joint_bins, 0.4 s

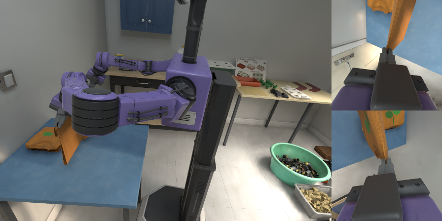R joints 69 34 116 100 -93 -107 -7, 594 -104 1068, 45 7 -89, 88 13 46, 3. L joints 113 58 64 117 -84 -81 3, 544 238 1066, 45 6 -89, -88 -13 -45, 4. Torso joints 834. Base. Camera 59 788 1507, 8 -87 -49, -99 -14 9

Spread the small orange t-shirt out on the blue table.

115 140 127 152 125 125 141 0 125 136 120 150 115 128 144 0 129 128 128 128
